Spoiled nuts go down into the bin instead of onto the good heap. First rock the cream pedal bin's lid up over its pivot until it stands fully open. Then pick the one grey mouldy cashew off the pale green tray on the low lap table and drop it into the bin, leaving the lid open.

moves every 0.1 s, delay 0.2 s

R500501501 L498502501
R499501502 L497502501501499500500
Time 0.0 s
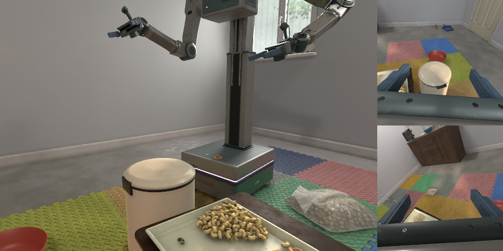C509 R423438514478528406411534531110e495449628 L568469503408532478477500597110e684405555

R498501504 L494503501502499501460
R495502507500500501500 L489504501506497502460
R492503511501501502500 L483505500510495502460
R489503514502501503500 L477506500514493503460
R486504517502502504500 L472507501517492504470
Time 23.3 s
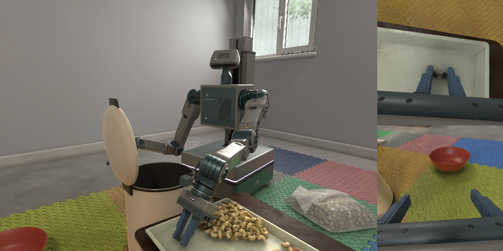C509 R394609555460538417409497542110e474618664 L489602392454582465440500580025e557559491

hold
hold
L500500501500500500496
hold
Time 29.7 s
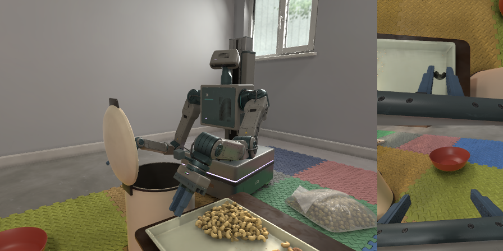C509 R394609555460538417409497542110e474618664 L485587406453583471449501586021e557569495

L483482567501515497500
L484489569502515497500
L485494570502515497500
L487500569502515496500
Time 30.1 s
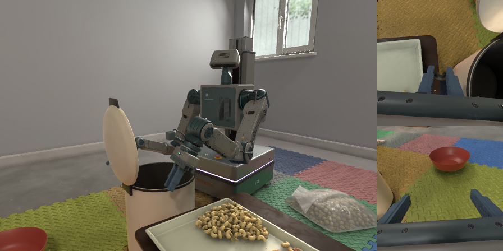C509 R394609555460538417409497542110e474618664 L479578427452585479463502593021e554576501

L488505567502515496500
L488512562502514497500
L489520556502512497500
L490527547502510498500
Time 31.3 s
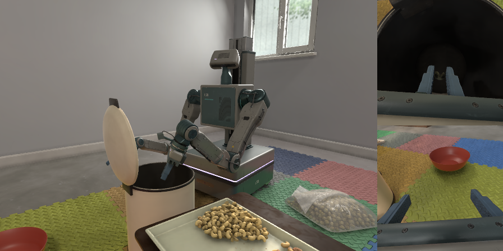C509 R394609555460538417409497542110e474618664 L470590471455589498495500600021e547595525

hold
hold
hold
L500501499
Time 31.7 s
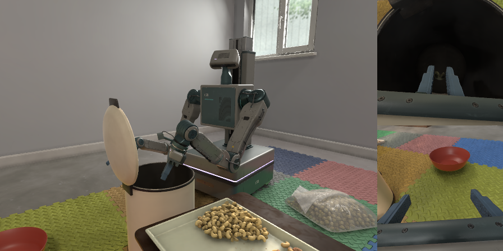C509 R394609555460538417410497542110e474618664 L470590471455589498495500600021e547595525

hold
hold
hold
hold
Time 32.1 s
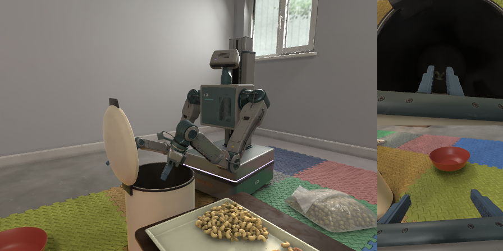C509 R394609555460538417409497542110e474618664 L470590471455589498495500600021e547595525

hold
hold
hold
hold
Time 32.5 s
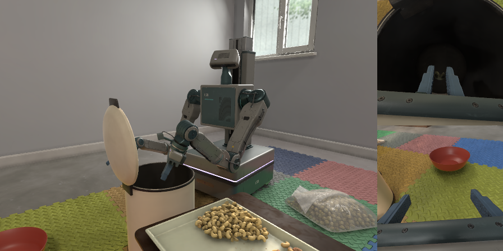C509 R394609555460538417409497542110e474618664 L470590471455589498495500600021e547595525

hold
hold
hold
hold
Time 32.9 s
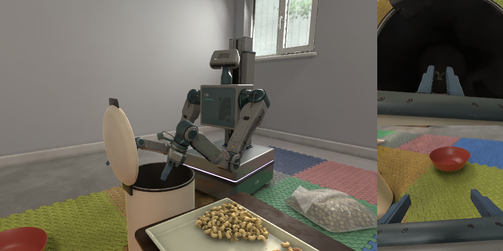C509 R394609555460538417409497542110e474618664 L470590471455589498495500600021e547595525

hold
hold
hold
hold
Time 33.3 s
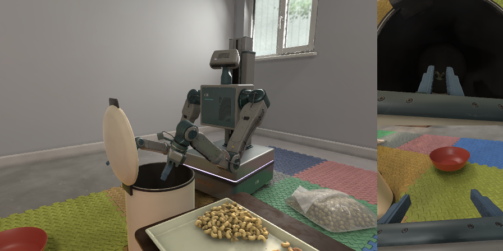C509 R394609555460538417409497542110e474618664 L470590471455589498495500600021e547595525

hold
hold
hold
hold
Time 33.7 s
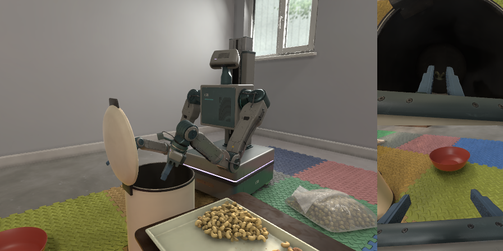C509 R394609555460538417409497542110e474618664 L470590471455589498495500600021e547595525

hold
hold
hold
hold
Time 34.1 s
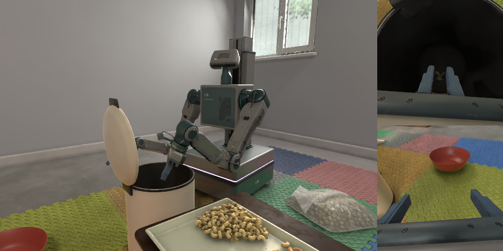C509 R394609555460538417409497542110e474618664 L470590471455589498495500600021e547595525

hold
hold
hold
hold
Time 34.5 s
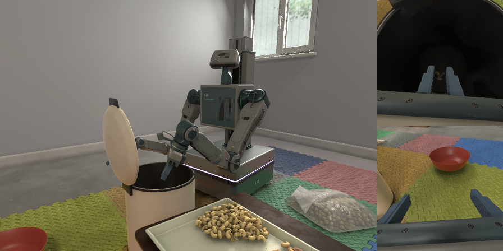C509 R394609555460538417409497542110e474618664 L470590471455589498495500600021e547595525

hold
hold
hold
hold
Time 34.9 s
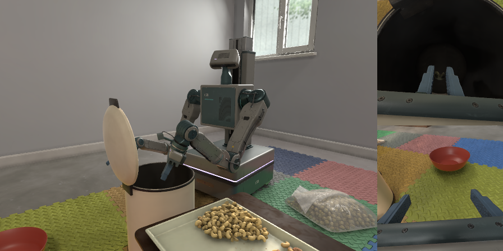C509 R394609555460538417409497542110e474618664 L470590471455589498495500600021e547595525

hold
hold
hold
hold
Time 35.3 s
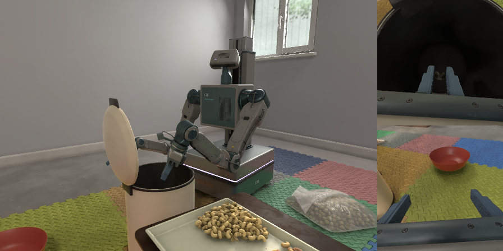C509 R394609555460538417409497542110e474618664 L470590471455589498495500600021e547595525

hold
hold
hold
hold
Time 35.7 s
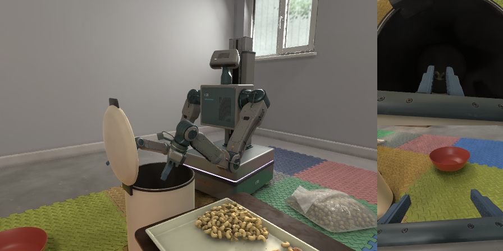C509 R394609555460538417409497542110e474618664 L470590471455589498495500600021e547595525

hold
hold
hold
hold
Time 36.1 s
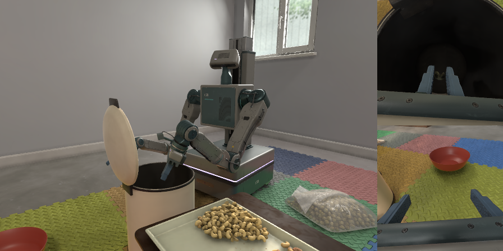C509 R394609555460538417409497542110e474618664 L470590471455589498495500600021e547595525

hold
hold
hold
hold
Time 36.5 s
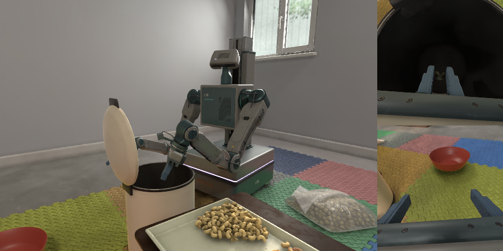C509 R394609555460538417409497542110e474618664 L470590471455589498495500600021e547595525

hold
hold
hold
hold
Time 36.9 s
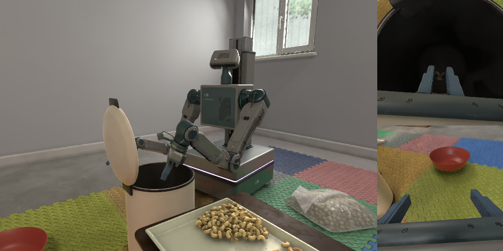C509 R394609555460538417409497542110e474618664 L470590471455589498495500600021e547595525

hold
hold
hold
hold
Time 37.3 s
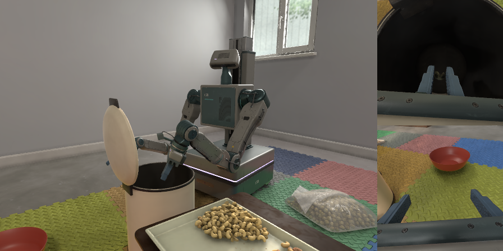C509 R394609555460538417409497542110e474618664 L470590471455589498495500600021e547595525

L500500501500500500524
hold
hold
hold
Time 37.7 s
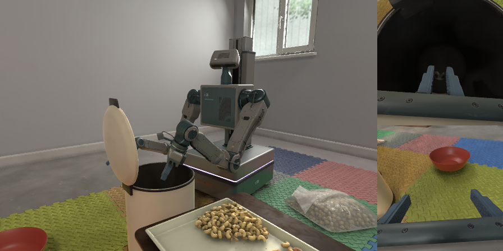C509 R394609555460538417409497542110e474618664 L470590471455589498495500600021e547595525

hold
hold
L501498500
L501494500500500501500
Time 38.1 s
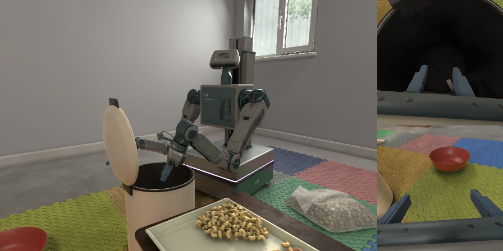C509 R394609555460538417409497542110e474618664 L470590471455589498495500600045e547595525

L502485500500500502500
L503474500500500504500
L508463500500500506535
L514455500499500508500
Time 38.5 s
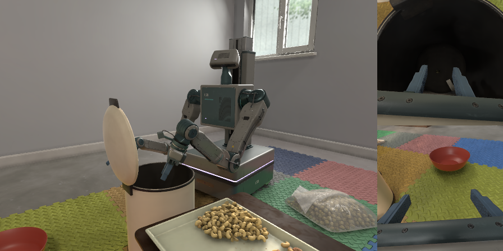C509 R394609555460538417409497542110e474618664 L470588471454589498495500600045e547595525

L521454500499500508500
L526456501499500508500
L527463501500500507500
L524472501
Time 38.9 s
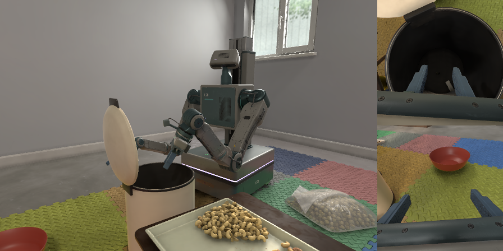C509 R394609555460538417409497542110e474618664 L474575471447585497495500600047e549592520

L518481501500500503500
hold
hold
hold
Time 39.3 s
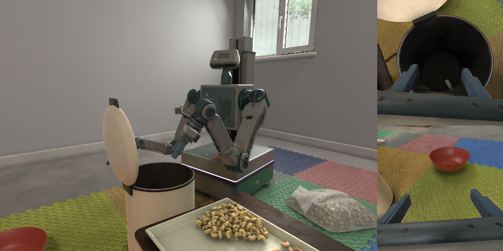C509 R394609555460538417409497542110e474618664 L482564471442582497495500600080e555591514

hold
hold
hold
hold
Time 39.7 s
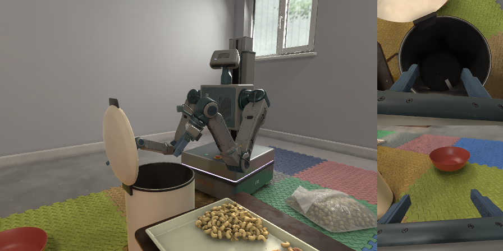C509 R394609555460538417410497542110e474618664 L483563471442581497495500600080e556591513

hold
hold
hold
hold
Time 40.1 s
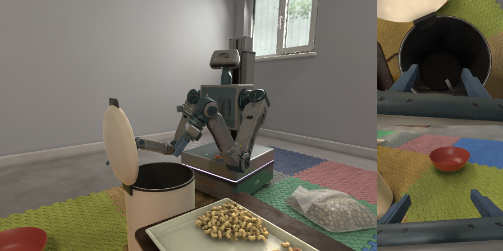C509 R394609555460538417409497542110e474618664 L483563471442581497495500600080e556591513

hold
hold
hold
hold
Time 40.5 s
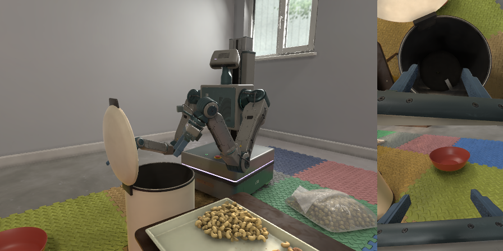C509 R394609555460538417409497542110e474618664 L483563471442581497495500600080e556591513

hold
hold
hold
hold
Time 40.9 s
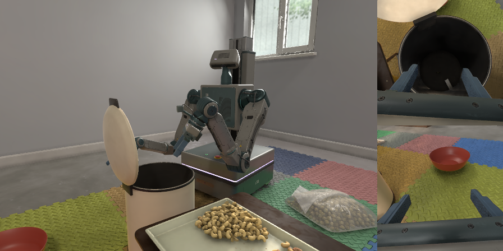C509 R394609555460538417409497542110e474618664 L483563471442581497495500600080e556591513

hold
hold
hold
hold
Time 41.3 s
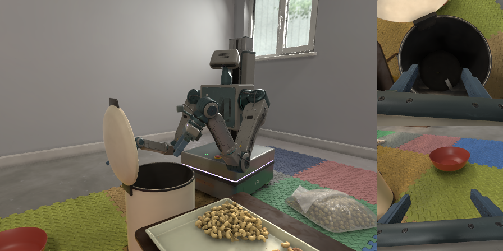C509 R394609555460538417409497542110e474618664 L483563471442581497495500600080e556591513

hold
hold
hold
hold
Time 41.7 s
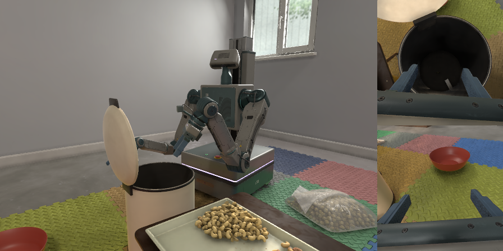C509 R394609555460538417409497542110e474618664 L483563471442581497495500600080e556591513

hold
hold
hold
hold
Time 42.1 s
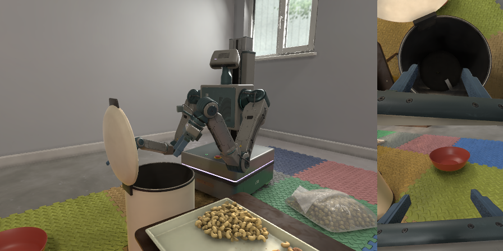C509 R394609555460538417409497542110e474618664 L483563471442581497495500600080e556591513

hold
hold
hold
hold
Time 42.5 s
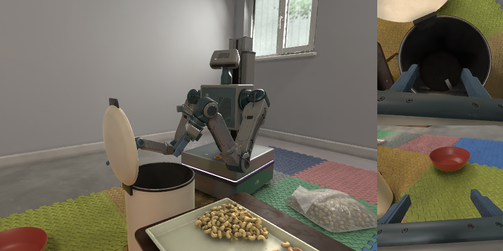C509 R394609555460538417409497542110e474618664 L483563471442581497495500600080e556591513

hold
hold
hold
hold
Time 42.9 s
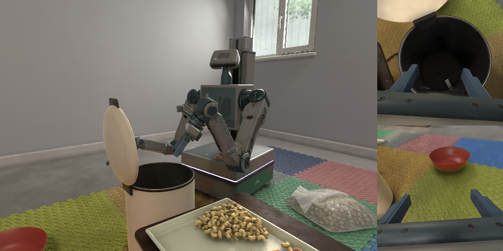C509 R394609555460538417409497542110e474618664 L483563471442581497495500600080e556591513

hold
hold
hold
hold
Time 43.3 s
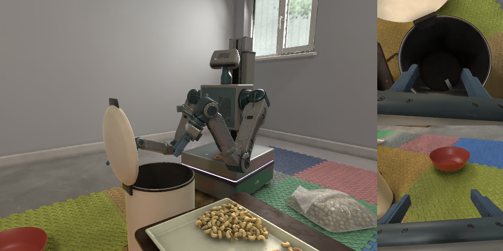C509 R394609555460538417409497542110e474618664 L483563471442581497495500600080e556591513

hold
hold
hold
hold
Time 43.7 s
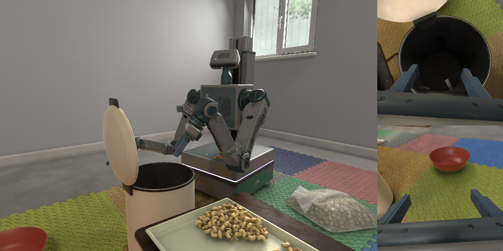C509 R394609555460538417409497542110e474618664 L483563471442581497495500600080e556591513

hold
hold
hold
hold
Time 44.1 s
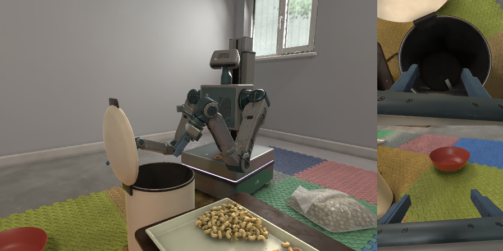C509 R394609555460538417409497542110e474618664 L483563471442581497495500600080e556591513

hold
hold
hold
hold
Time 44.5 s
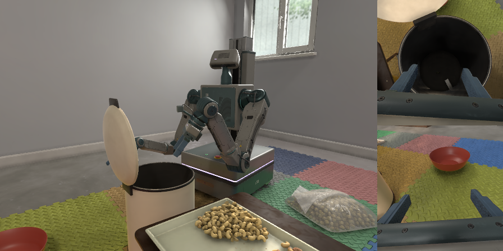C509 R394609555460538417409497542110e474618664 L483563471442581497495500600080e556591513

hold
hold
hold
hold
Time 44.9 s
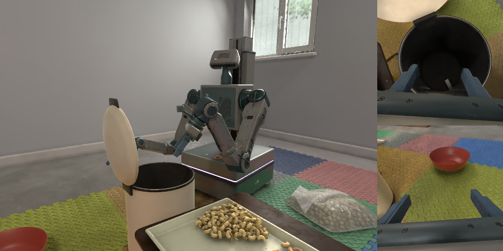C509 R394609555460538417409497542110e474618664 L483563471442581497495500600080e556591513

hold
hold
hold
hold
